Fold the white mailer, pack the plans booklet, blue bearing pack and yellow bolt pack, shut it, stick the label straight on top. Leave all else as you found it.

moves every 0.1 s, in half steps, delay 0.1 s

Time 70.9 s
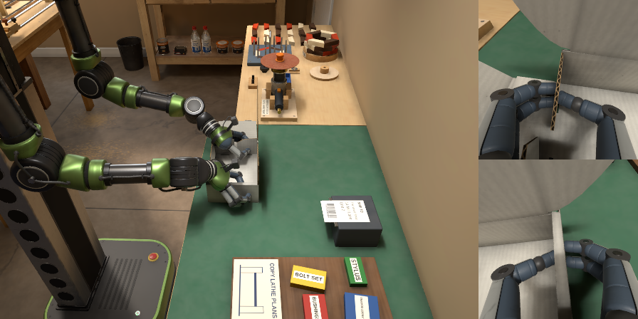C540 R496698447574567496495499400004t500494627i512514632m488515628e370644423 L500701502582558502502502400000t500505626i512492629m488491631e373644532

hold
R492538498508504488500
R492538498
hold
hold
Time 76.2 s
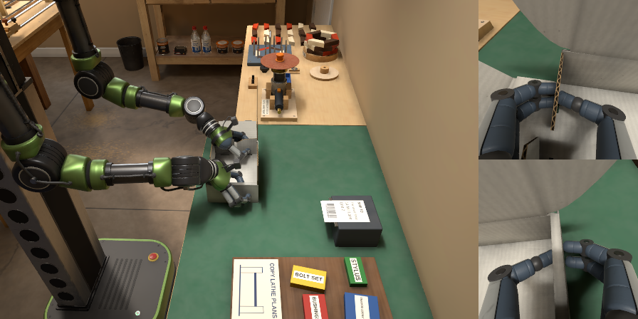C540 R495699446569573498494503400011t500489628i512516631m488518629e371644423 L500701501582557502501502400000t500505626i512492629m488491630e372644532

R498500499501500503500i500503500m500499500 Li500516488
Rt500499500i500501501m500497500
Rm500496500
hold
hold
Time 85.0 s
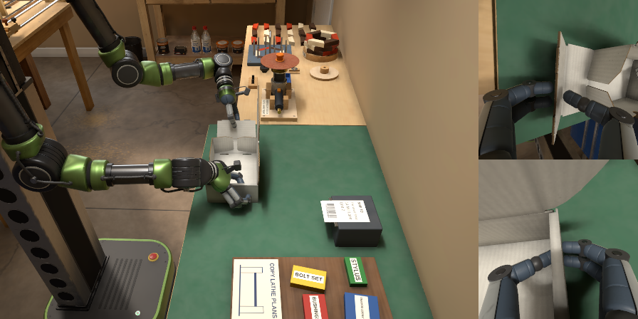C540 R495700446569572498494503400005t500490628i512512630m488513631e372644423 L487695530521586454493454411011t500514629i512486630m488486630e397640542

L499498497503500499500t500495500i500505500m500505500
L497488492507500499500t500495500i500505500m500505500
L497478483512500499500t500495500i500505500m500505500
L497466474516500499500t500501500i500499500m500505500
L496462467519500498500t500496497i500503498m500502498
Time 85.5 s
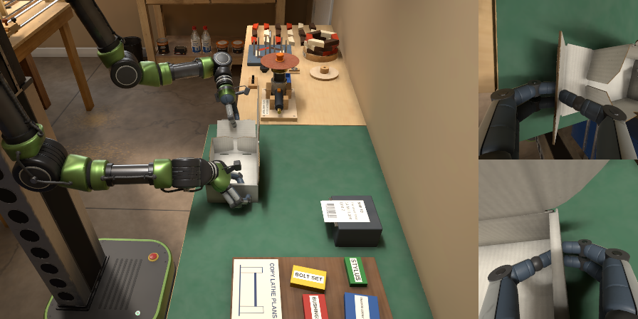C540 R495700446569572498494503400005t500490628i512512630m488513631e372644423 L487693529521588457493458410000t500509630i512491632m488492631e395641540

L496458460523500498500t500491493i500507495m500505496
L496454451529500496500t500486490i500510494m500508494
L495452439535500497500
L492452427540500496500m500510495
L491456415547500496500
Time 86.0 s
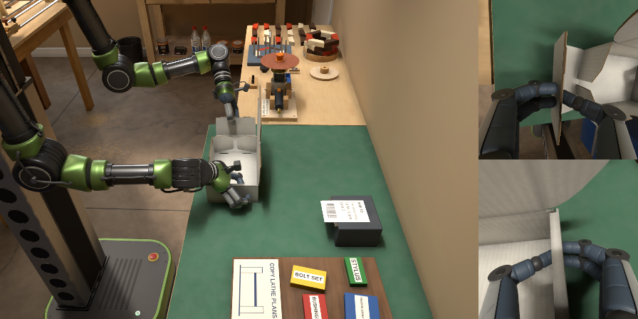C540 R495700446569572498494503400005t500490628i512512630m488513631e372644423 L486684519523595478493479402001t500508630i512491630m488490630e390642535

L489462405549500496500m500512494
L489472396552500495500
L490482399550500494500
L492492422536500496500t500485488m500512495
L494498454
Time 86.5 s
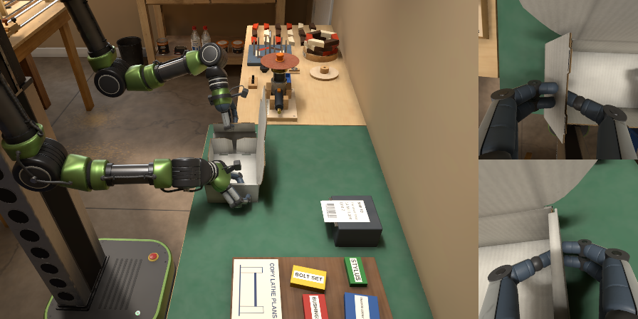C540 R495700446569572498494503400005t500490629i512512630m488513631e372644423 L485678504525596509492512401003t500510631i512492630m488490629e390642529

hold
hold
hold
hold
Lt500491494i500505498m500506499
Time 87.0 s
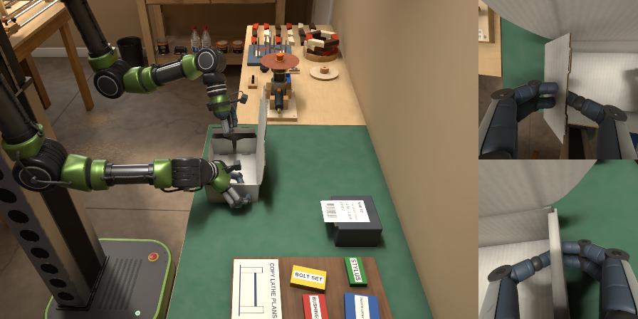C540 R495700446569573498494503400005t500490629i512512630m488513631e372644423 L485677500526595515492517402003t500510631i512492630m488490629e390642528

Lt500500501i500501500m500501500
Lt500502500i500499500m500499500
Lt500503499i500497500m500497500
L498504499500500500500t500503499i500496500m500496500
Lt500508498i500491500m500493500
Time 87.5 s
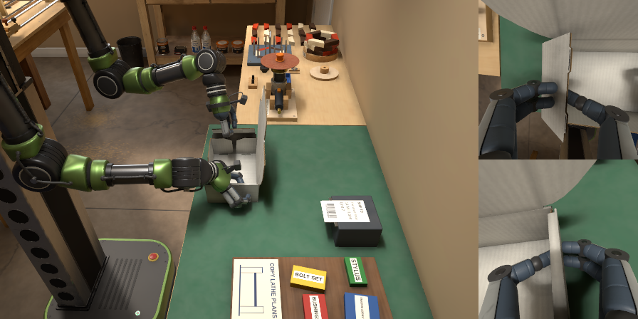C540 R495700446569573498494503400005t500490629i512512630m488512631e372644423 L484678500526596514492517402010t500514631i512488630m488486629e390642528

Lt500513499i500489500m500486501
Lt500516502i500481504m500477509
Lt500525514i500472517m500468516
Lt500524514i500465516m500473514
Lt500529511i500463510m500473508
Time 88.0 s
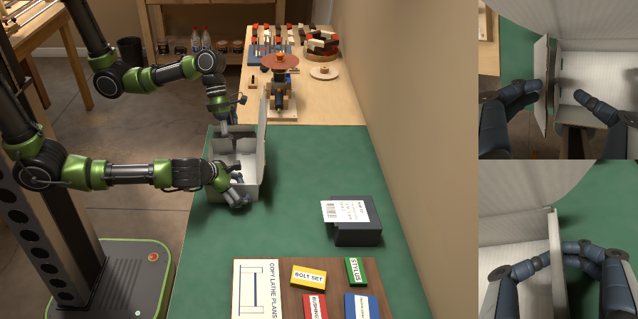C540 R495700446569572498494503400005t500490629i512512630m488512631e372644423 L484678500526595514492517402076t500544643i512452646m488451645e390642528

Lt500527504i500461499m500475503
Lt500526501i500472497m500479501
Lt500517500i500489499m500488500
Li500502501m500495500
Lt500504500i500506502
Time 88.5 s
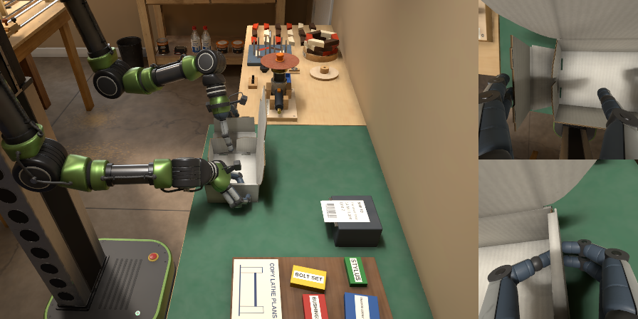C540 R495700446569572498494503400005t500490629i512512630m488512631e372644423 L485678500526596514492517402126t500574646i512422645m488426646e390642528

L500500500498500499500t500499500i500506501m500503500
L509496518477498497500t500496501i500504501m500504501
L523494538450494493500t500489503i500508503m500509503
L533490559425492489500t500482504i500513504m500513504
L538490566415490487500t500483504i500513504m500513504
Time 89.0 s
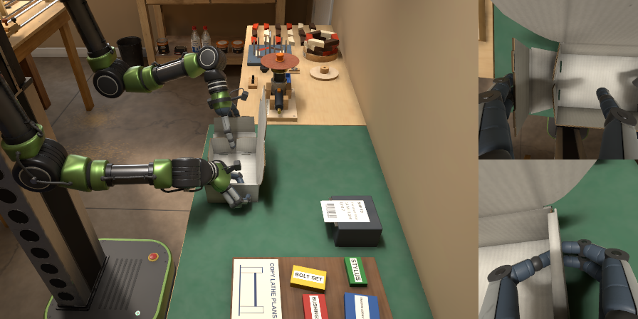C540 R495700446569572498494503400005t500490629i512512630m488512631e372644423 L488678505529595489495490401109t500561649i512435649m488436650e388643531

L536500563410490488500t500504497i500499498m500499498
L530514553409492490500t500503499i500498499m500498499
L519528534409494495500t500511496i500492497m500491497
L511536514412496496500t500502499i500497499m500497499
L504522493420496500500t500491501i500506501m500506501
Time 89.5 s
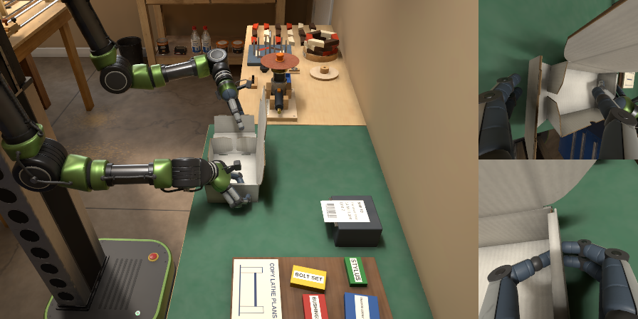C540 R495700446569572498494503400005t500490629i512512630m488512631e372644423 L493681512534574441497439421116t500566647i512433648m488433648e391642537

L502500479428496502500t500498499i500502499m500501499
L499476470434498503500m500501499
L498460468436498502500t500502498i500495498m500494498
L499462466445500502500t500501499i500498499m500498499
L497472465457500501500t500491502i500507502m500507502
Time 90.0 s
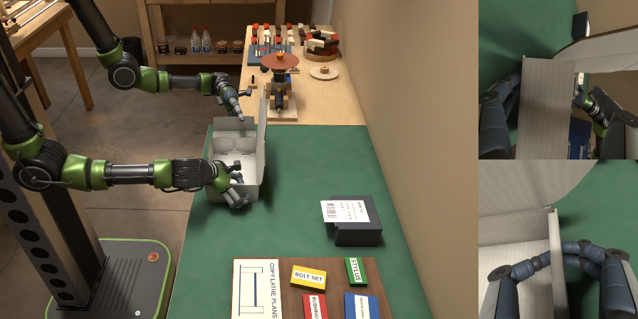C540 R495700446569573498494503400005t500490629i512512630m488512631e372644423 L493677507534540415499410457113t500562646i512434647m488431646e396641539

L498486468470500501500t500488502i500511502m500513503
L499496475482500500500t500495501i500505501m500508502
L500504482491498500500i500501500
L501506489t500500499i500501499m500505500
L500510491500498500500i500502500m500507501
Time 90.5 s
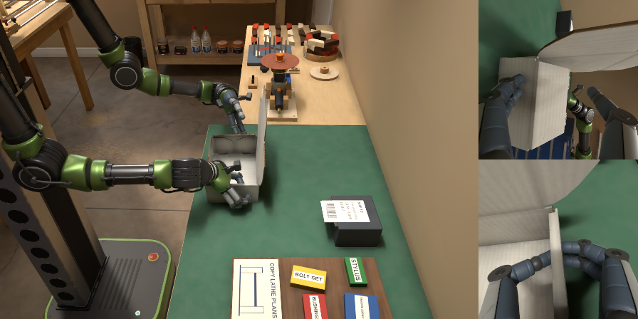C540 R495700446569573498494503400005t500490629i512512630m488512631e372644423 L493675503535529411499405469101t500555647i512441648m488434647e398640539

L500510491t500496500i500503500m500509501
L500510491503500499500t500495500i500505500m500511502
L500510491t500494500i500506500m500512502
L501512489501498498500t500493500i500506500m500513502
L501512489501498498500t500492499i500507500m500515501
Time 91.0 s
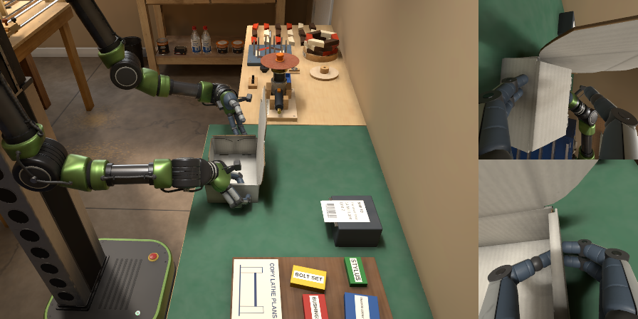C540 R495700446569572498494503400005t500490628i512512631m488513631e372644423 L493677503536531412499406467088t500548647i512448648m488438647e398640539

L499512488t500491499i500508500m500516501
L499512488500498500500t500490498i500509499m500518501
L500512487500498500500t500489498i500510498m500520500
L498512486t500490498i500510498m500521500
L499512484500500500500t500491498i500509499m500521500
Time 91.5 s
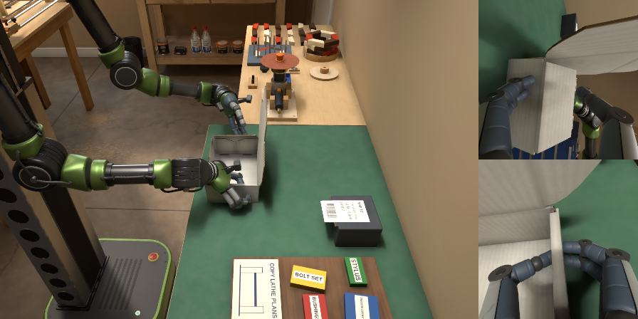C540 R495700446569572498494503400005t500491628i512513631m488513631e372644423 L494679503537533413499407464062t500533644i512461646m488447645e398640538

L499512484t500492497i500508499m500520500
L498512481504498500500t500494497i500507500m500520501
L497512479514498498500t500495495i500506499m500519500
L496514471536496496500t500496495i500505499m500519500
L496516464558496495500t500498496i500503498m500517500
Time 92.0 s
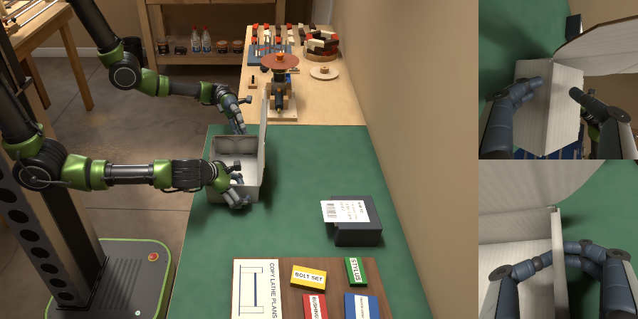C540 R495700446569572498494503400005t500491628i512513631m488514631e372644423 L494681502538541417498411455043t500524639i512471645m488456645e395641538

L496520462575494493500t500497496i500504497m500518499
L497524465583494490500t500499497
L497530470586494489500t500515500i500491497m500503497
L499534475589494488500t500506493i500492493m500503493
L499540484587494487500t500486492i500490500m500497500
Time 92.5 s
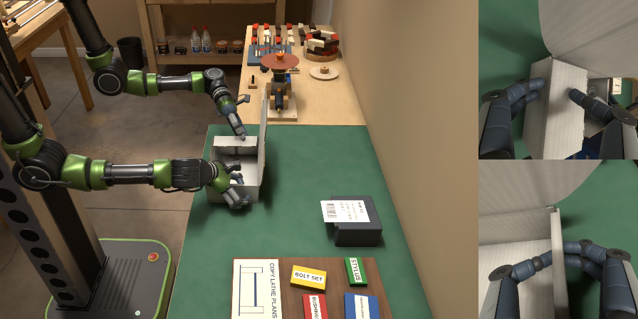C540 R495700446569572497494503400005t500491628i512513631m488514631e372644423 L494687497544577453496450414049t500530635i512467641m488462642e385643533

L502540496583494486500t500478491i500496502m500499502
L500540504570496486500t500482496m500500504
L503536508554498487500t500493499m500504502
L505538512524496483500t500494499m500501501
L510544516498496481500
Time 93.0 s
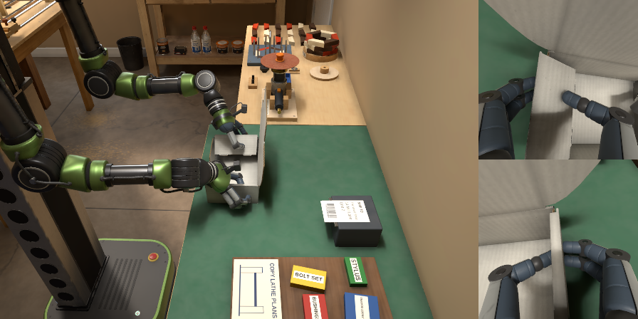C540 R495700446569572497493503400005t500491628i512513631m488513631e372644423 L494693497553585491496492400034t500514628i512463643m488462645e380644531

L514534516487498480500t500495499
L510514512494498486500
L505510512502498492500t500498500m500501500
Lt500497499i500501500m500502500
Lt500496499i500502500
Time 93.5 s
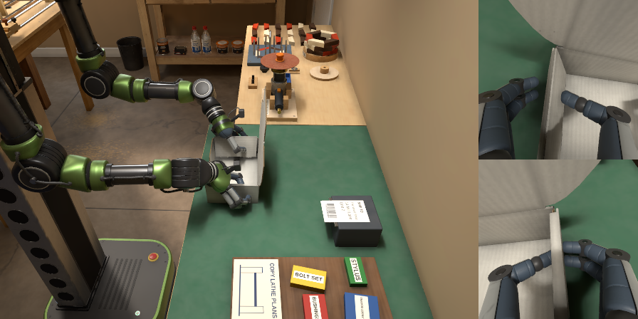C540 R495700446569572497493503400005t500491628i512513631m488513631e372644423 L495697498560579489496489401031t500511628i512463643m488462645e378644531

Lt500495498i500503500m500503499
R501500503500500500500 L501500503i500503500
Lt500495498i500503500m500503500
L501500503t500494498m500502500
Lt500495498i500503500m500503500
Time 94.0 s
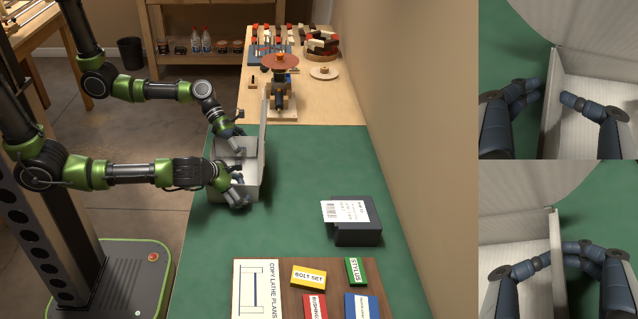C540 R496700446567574497493502400004t500490628i512512630m488513631e372644423 L496697498560579490497489401025t500508627i512467643m488466644e378644531

R498500499 Lt500495498i500503499m500503499
L498500504t500495498m500503499
Lt500495497i500503498m500503498
Lt500494497i500503498m500503498
Rt500507496 Li500503498m500503498
R496504500500498491500t500512492i500491495m500489494 L498502508t500493496
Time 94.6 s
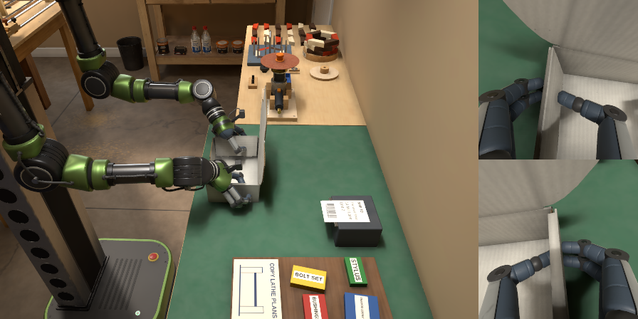C540 R496700446568573497493502400004t500490628i512512630m488512631e372644423 L496697498560579489497489401018t500506626i512472640m488470642e378644531

R494510504499496484500t500517487i500486492m500485491 L499504511503502499500i500502498m500503498
R492512503500496482500 L499506515505502498500t500493496i500503498m500504498
R492514503t500517487m500485491 L499508515508500497500t500493496i500503498m500504498
Ri500485491 L502508514510500498500t500492495
L502510514510500498500t500491495i500502499m500503499
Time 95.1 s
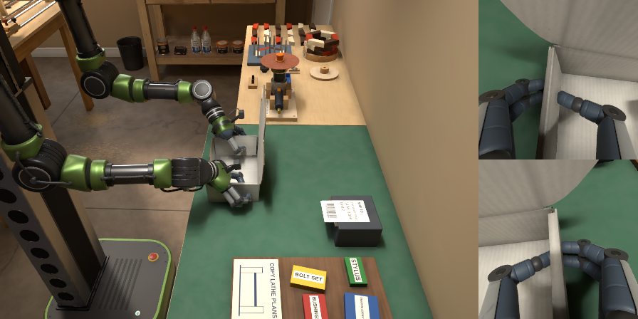C540 R496700446570572497493502400003t500491628i512511630m488512631e372644423 L496698499561579492496493400015t500505626i512474638m488473640e378644531

Rm500485490 L502508514509500500500i500503499
Lt500491495i500503499m500503499
Lt500491495i500503498m500504498
Lt500491494i500503498
Lt500490494m500503498
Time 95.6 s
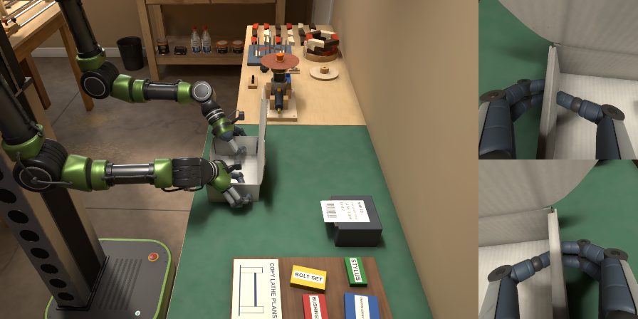C540 R496700446569572497493502400003t500491628i512511630m488511631e372644423 L496698500561579495496497400010t500504625i512477636m488476638e378644531

Lt500485493i500506489m500507489
Lt500484492i500506489
Li500506491
Li500505496m500505495
Lt500487491m500506497
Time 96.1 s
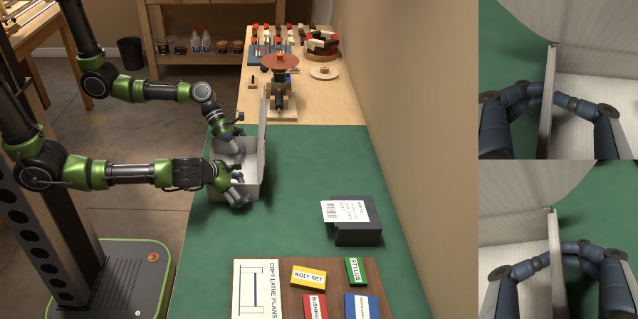C540 R496700446569572497494502400003t500491628i512511630m488511631e372644423 L496699500561579496496498400005t500499625i512477629m488477631e378644531

L499500502500500500500t500487490i500506498
hold
Lt500487489
Lt500487489
L500500500500500500500
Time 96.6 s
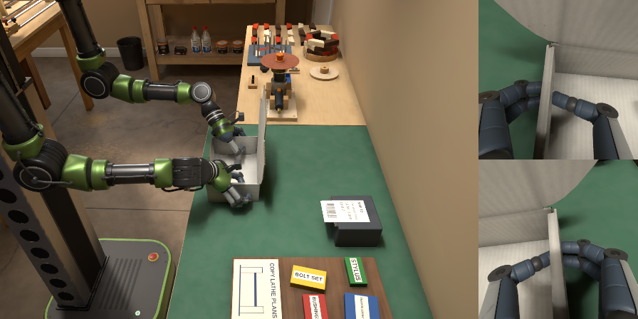C540 R496700447569572497494502400003t500491628i512511630m488511631e372644423 L496699499561579496496498400005t500497624i512476630m488476631e378644531

hold
L499498502t500487488
hold
L498500499500500500500
hold
Lt500487487m500508498
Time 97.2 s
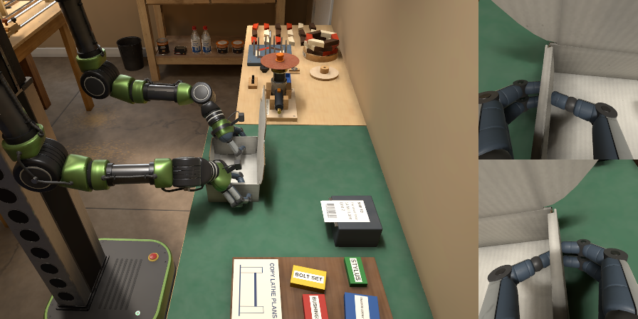C540 R496700447569572497494502400003t500491628i512511630m488511631e372644423 L496699499561579497496499400005t500496623i512475630m488474631e378644531

Lt500486486i500512497m500512495
Lt500487487m500511496
L499498506t500493494i500506499m500506498
L501496512495502502500t500501500i500500501m500500501
L502498514496502504500t500502500i500498500m500498500
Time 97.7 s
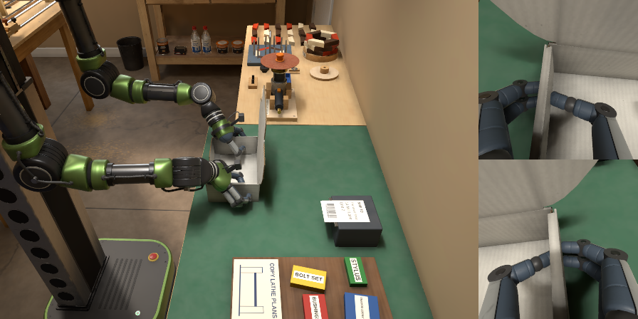C540 R496700447569572497494502400003t500491628i512511630m488511631e372644423 L496699499561579497496499400005t500497624i512475630m488474631e378644531

L503504513496500507500
L502510510499500511500
L501514507498500513500t500501501i500500501m500502499
L501514507499500511500t500506505i500504501m500506499
L501510507500500509500
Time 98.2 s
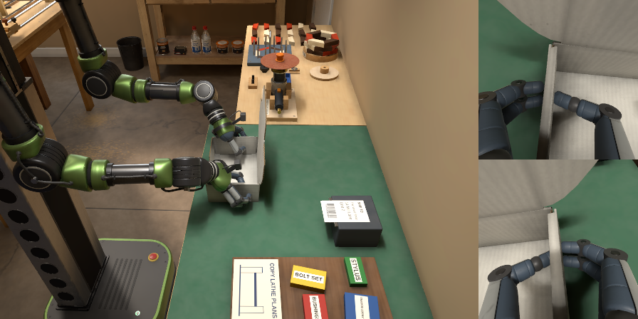C540 R496700446569572497493502400003t500491628i512511630m488511631e372644423 L496700500556583496496497400012t500502626i512473630m488474631e380644531

L500506504i500505500m500505500
L499502502500500504500i500505500m500505500
Li500505500m500505500
Li500505500m500505500
Li500505500m500499500
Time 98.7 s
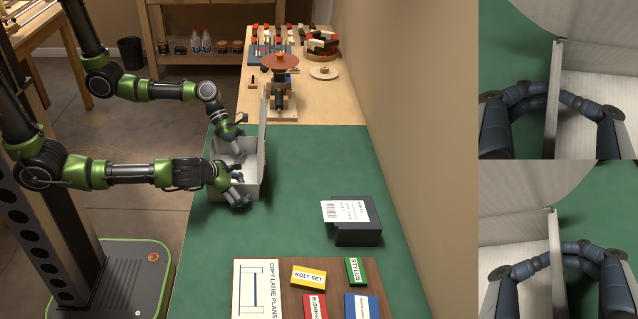C540 R496700446569572497494502400003t500491628i512511630m488511631e372644423 L496701501553585496496497400010t500508630i512480631m488481631e382644531

Li500505500m500499500
Lt500495497i500503498m500504498
Lt500488491i500508495m500511495
Lt500482485i500513492m500516492
Lt500483486i500514492
Lt500485488
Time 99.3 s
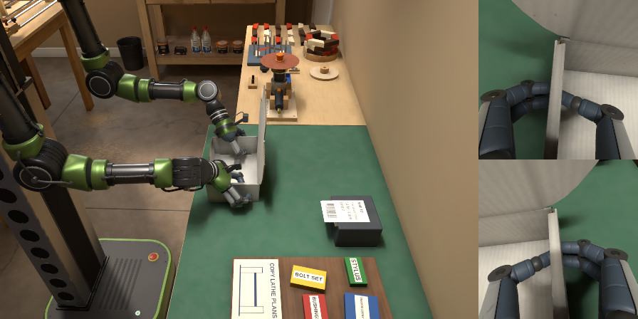C540 R496700446569572497494502400003t500491628i512511630m488511631e372644423 L496702501553585496496497400004t500504627i512484629m488483629e382644531

Lm500514494
hold
L499498497499500497500t500486489i500512494m500513494
L499496497498500486500t500489493i500510496m500511496
L499496497498500472500t500491494i500508496m500509496
R493514501 L496496498496500462500t500492495i500507497m500508497
L498498499497500461500t500493496m500507498
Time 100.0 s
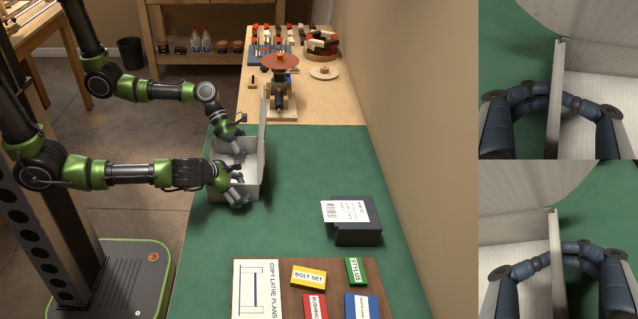C540 R496700446570572497494502400003t500491628i512511630m488512631e371644423 L496701501559580496496497400004t500504628i512484630m488483629e378644531

L498502499498500468500t500494496i500506497
L498514499499500475500m500507497
L497522501t500495496
L496528500497502483500t500496498i500505498m500505498
L496530500t500499499i500502499m500502499
